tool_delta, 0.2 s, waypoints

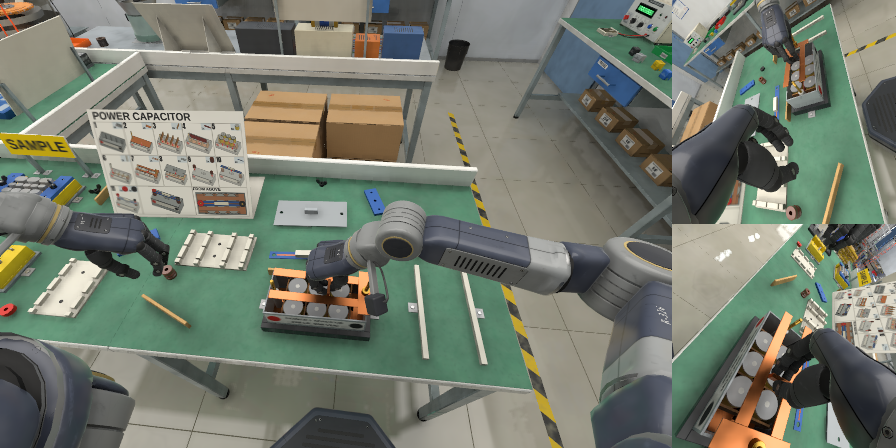R -16 531 274, 2 100 9, -99 0 13, 1, tips 15 38 124, 24 54 125, 6 55 124, -10 42 56, -22 41 51. L -344 444 262, 0 100 0, -95 0 -32, 22, tips 15 -29 124, 23 -65 125, 6 -66 126, -10 -41 66, -21 -39 59. Base. Head 6 50. Camera 650, 0 77 64, 100 0 0

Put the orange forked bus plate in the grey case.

R501513506502498504499t503520492i498491496m499492496r500500501l500500500 L499501500500500499500t500500500i500500500m500500500r500500499l501500500 B500500500 E499499
